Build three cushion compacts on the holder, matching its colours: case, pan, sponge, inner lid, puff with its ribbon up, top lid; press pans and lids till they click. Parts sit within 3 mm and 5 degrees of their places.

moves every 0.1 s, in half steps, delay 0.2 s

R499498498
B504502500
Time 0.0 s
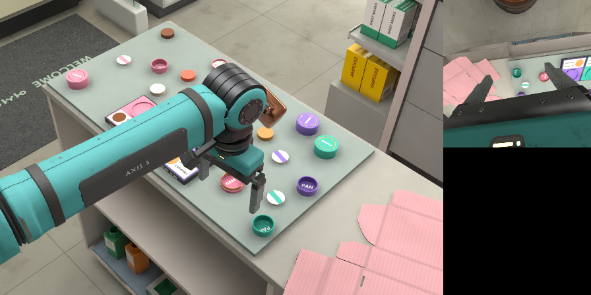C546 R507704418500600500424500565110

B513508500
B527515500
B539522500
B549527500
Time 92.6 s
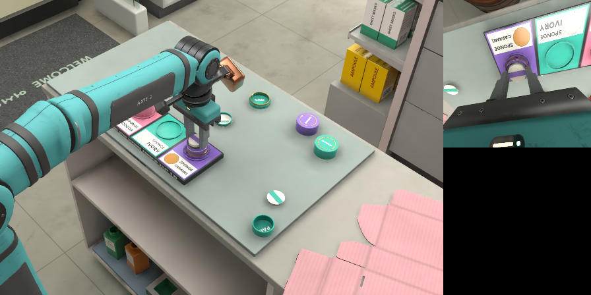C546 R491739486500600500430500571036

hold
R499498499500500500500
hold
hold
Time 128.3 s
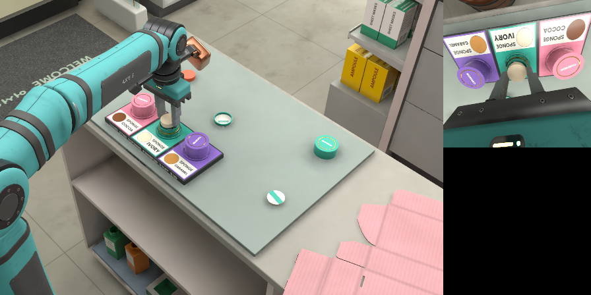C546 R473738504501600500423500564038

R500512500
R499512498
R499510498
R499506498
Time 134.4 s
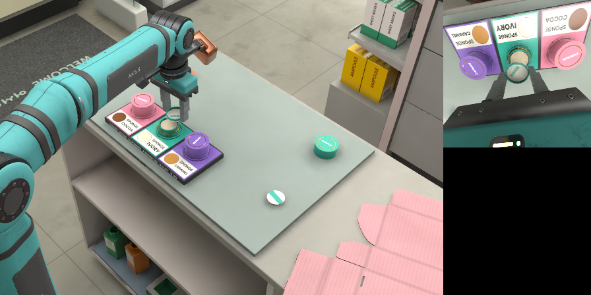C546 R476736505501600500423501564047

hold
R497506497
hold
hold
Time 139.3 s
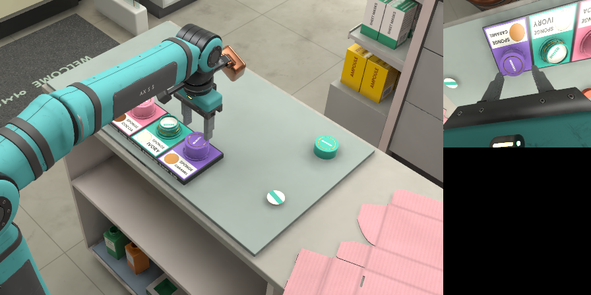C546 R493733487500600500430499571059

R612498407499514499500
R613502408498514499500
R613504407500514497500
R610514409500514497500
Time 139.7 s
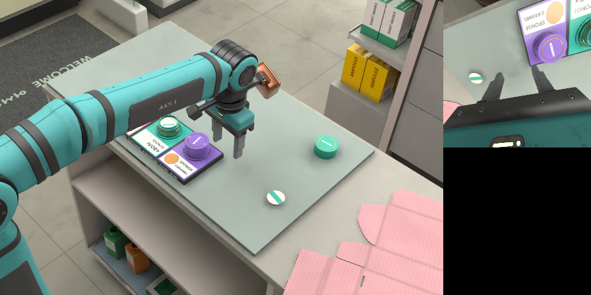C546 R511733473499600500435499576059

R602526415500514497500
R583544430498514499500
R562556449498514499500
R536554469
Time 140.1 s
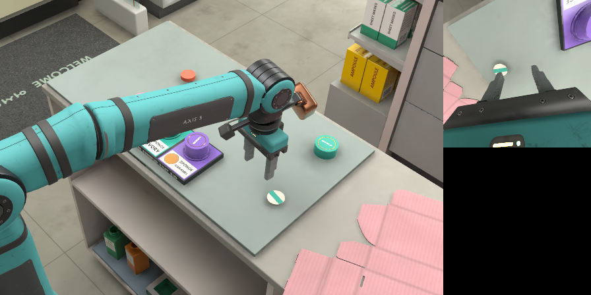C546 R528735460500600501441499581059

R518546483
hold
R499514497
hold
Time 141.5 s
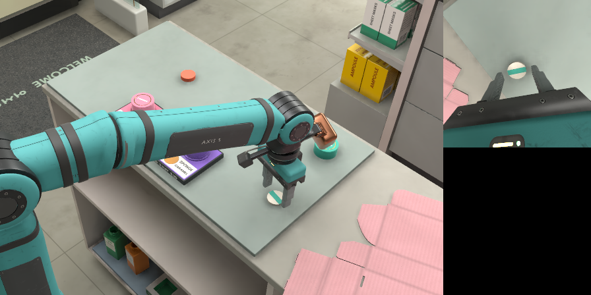C546 R536748452500600500446500584059

hold
hold
R498498499500500500476
hold
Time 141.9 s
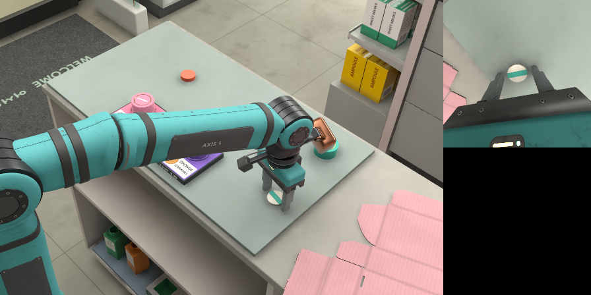C546 R536750452500600500446500584059

hold
hold
R498494499
R497478501
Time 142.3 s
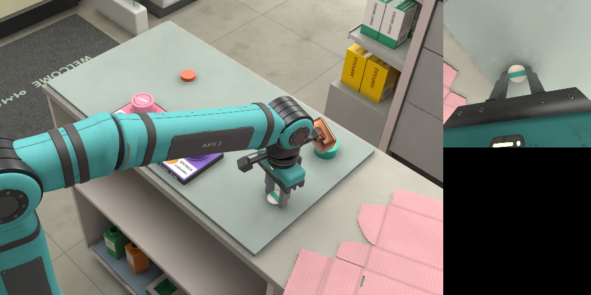C546 R536750452500600500446500584038

R493458503
R481430514500498500500
R463414529500494500500
R438416548500492500500
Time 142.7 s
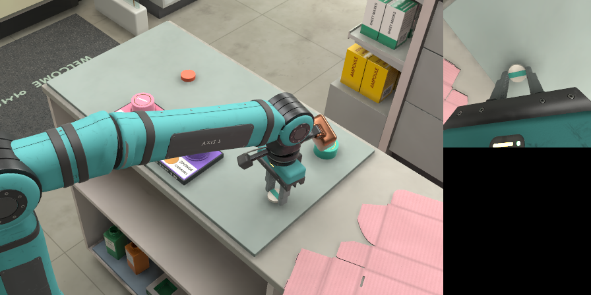C546 R536748452500600500446500584036

R414432566500490500500
R398456581500490500500
R390474587500490500500
R385488590500490500500
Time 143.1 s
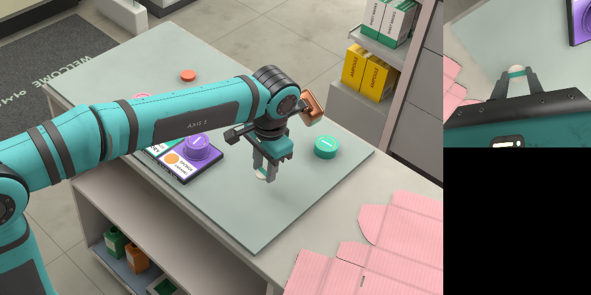C546 R527735460500600500443500582036

R384494591502490501500
R383496592502490501500
R383498592502490501500
R384500591502490501500
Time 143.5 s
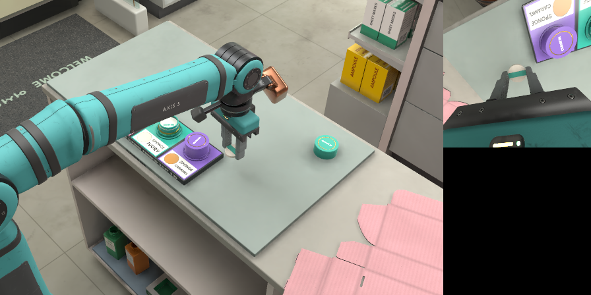C546 R509733474501600499438501579036

R384500591502490501500
R386502589502490501500
R389502589502492501500
R400506579501492501500
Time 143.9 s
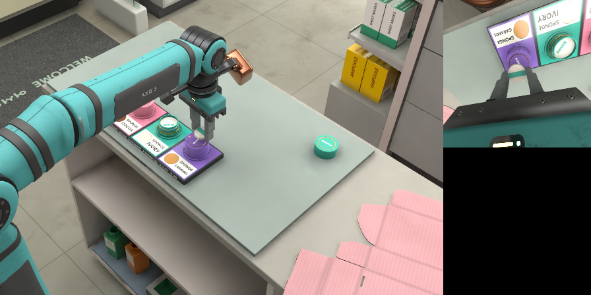C546 R494733486501600500435501576036

R414508568501492501500
R438512549
R458516532
R478518517501498501500
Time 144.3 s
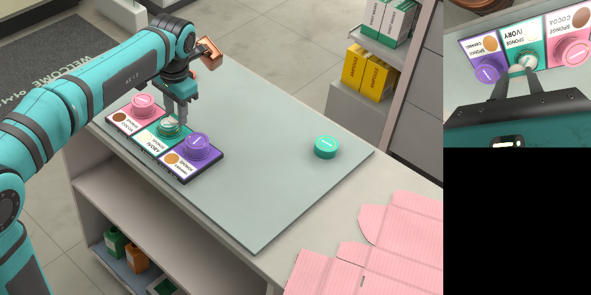C546 R477734500501600500431501572036

R489518506
R496514501
hold
R499502499500500500500
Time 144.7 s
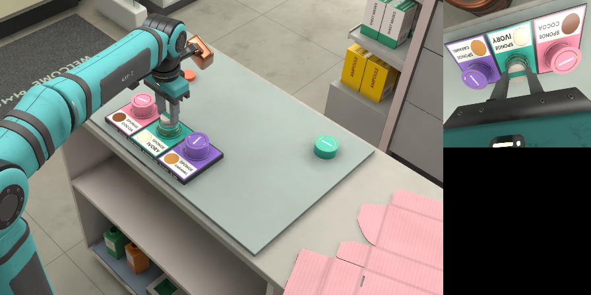C546 R473736504500600500430500571036

hold
R500498497
hold
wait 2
R499500499
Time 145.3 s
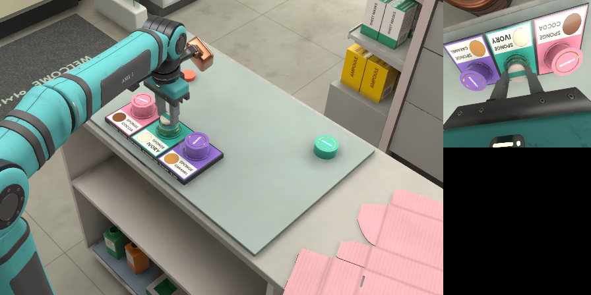C546 R473738504500600500430500571036

R499504499
R499506499
R499508499
hold
R500504497500500500514
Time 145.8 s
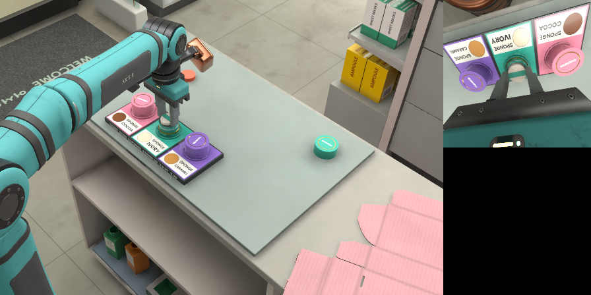C546 R473738504500600500430500571036

hold
hold
R499498499
hold
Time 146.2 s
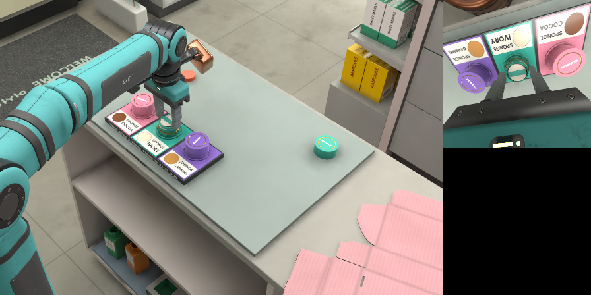C546 R473739504500600500430500571050

hold
R503480497
R513464496
R545458491
R582466488500498500526
R614480484500496500500
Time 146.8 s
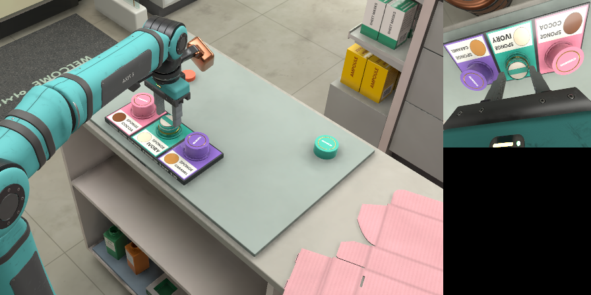C546 R474736503500600500430500571050

R633488483
R641494481500496500500
R644494479
R646498478500496500500
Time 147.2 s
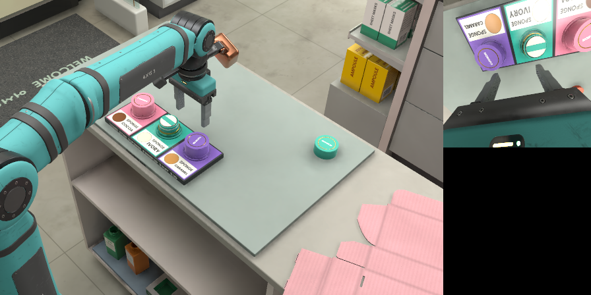C546 R490733502500600500429500570076

R646498478500496497500
R645498480500496497500
R645498481500496497500
R645498479
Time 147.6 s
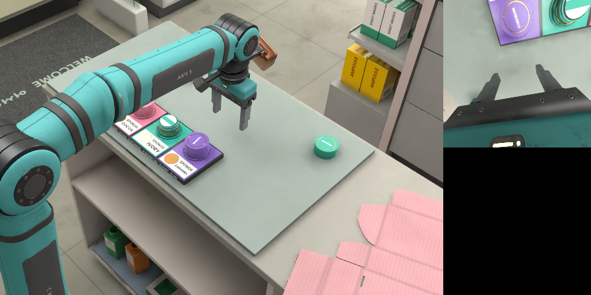C546 R510733499499600500427499569076

R645498480499496499500
R644498479
R644500480499496499500
R641504480500496500500
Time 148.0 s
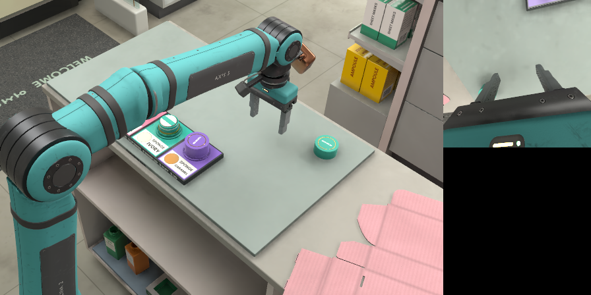C546 R533733496500600500426500567076

R636510480
R620520482500496500500
R599528485500496497500
R566532490
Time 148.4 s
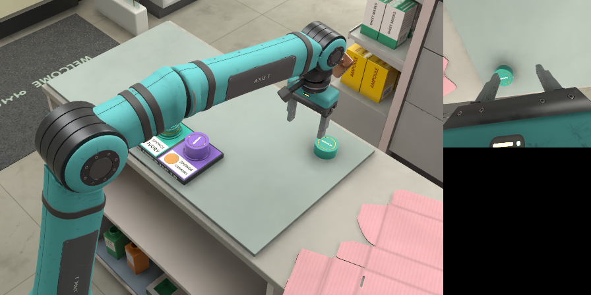C546 R558734493499600500425499566076

R537532494
R514522498
hold
R500502500500500500500
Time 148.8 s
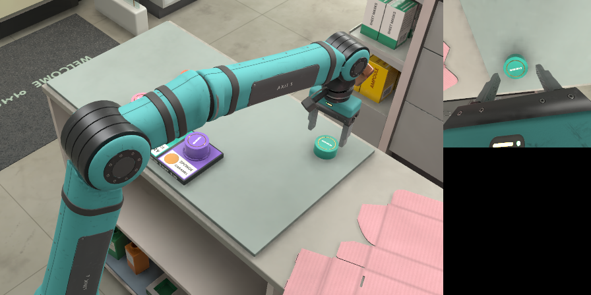C546 R569739491500600500424500565076

hold
hold
hold
hold
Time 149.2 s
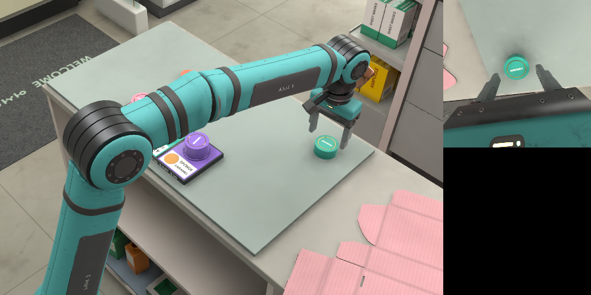C546 R569740491500600500424500565076

hold
R496496501
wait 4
R497512500
R499524498
R499532498
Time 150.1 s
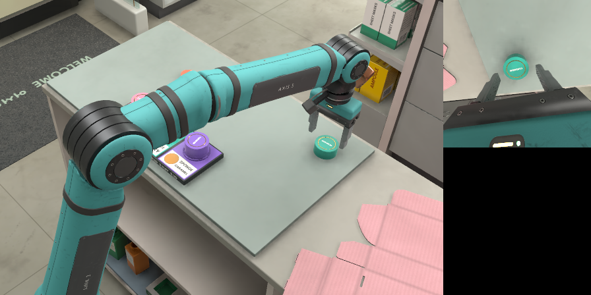C546 R569740492500600500424500565076

R497530497
R497520497
hold
hold
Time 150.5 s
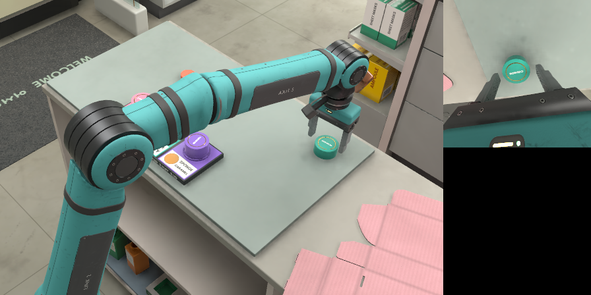C546 R569745492500600500424500565076

hold
R497498500500500500475
hold
hold
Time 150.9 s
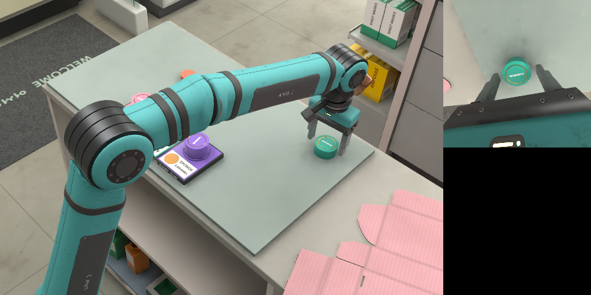C546 R569746491500600500424500565076

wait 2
R497498500500500500493
R497486500500500500504
R497468500
R486440502
R464414504
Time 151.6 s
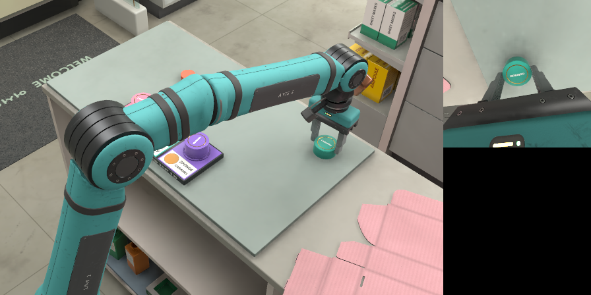C546 R569746491500600500424500565057

R431408508
R398420513
R372442516
R358466518
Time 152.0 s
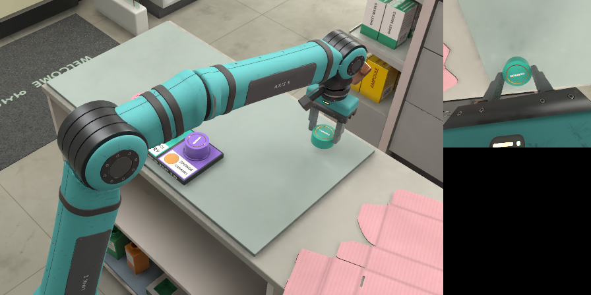C546 R566738492500600500424500565057

R350482517
R348492518
R348496518
R348498518
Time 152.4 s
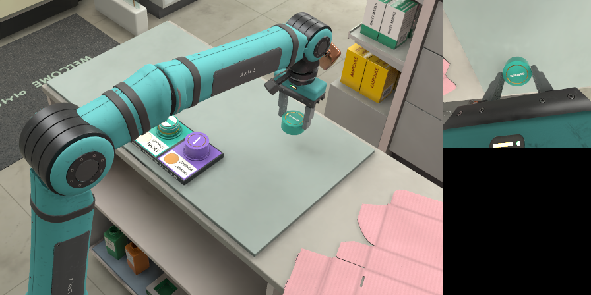C546 R548729494500600500424500565057

R348498518
R348498518
R348498518
R348498518
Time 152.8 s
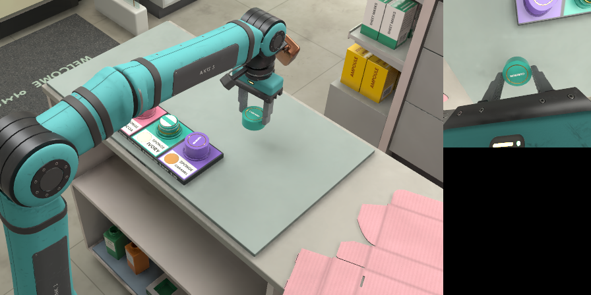C546 R522729498500600500424500565057

R350498517
R350498517
R360500516
R374502515
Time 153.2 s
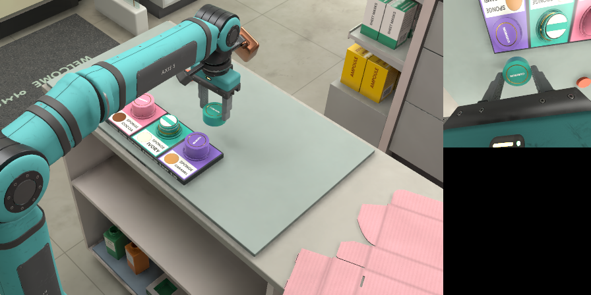C546 R498729501501600500424501564057

R400508511
R430512507
R459518504
R480518501
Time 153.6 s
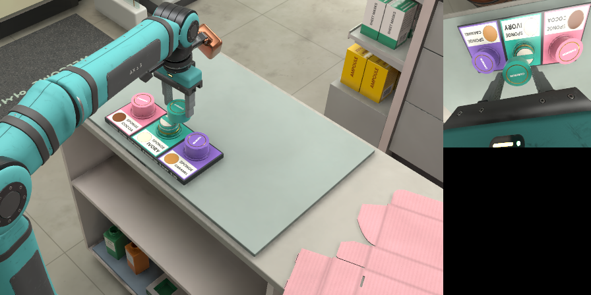C546 R478729503501600500424501565057

R492516499
hold
hold
hold
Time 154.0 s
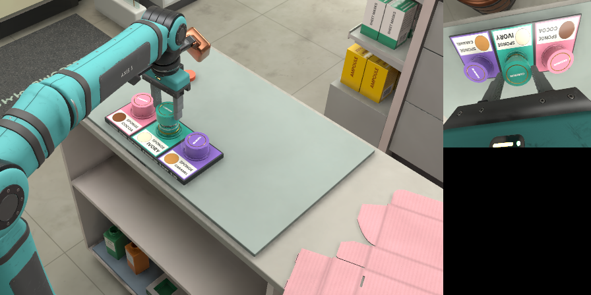C546 R473732504500600500424500565057

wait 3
R500498497
hold
R502498496
R500498497
hold
hold
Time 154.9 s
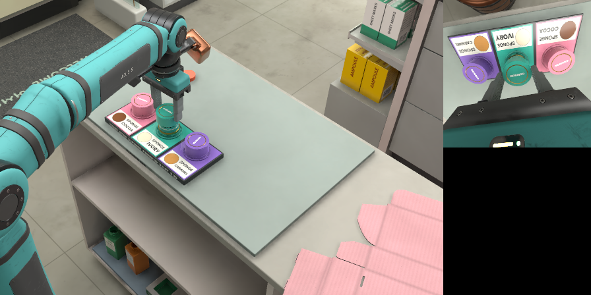C546 R473733504500600500424500565057

R499506498
R502514499
R502526499
R502532499
R499530498
R499524498
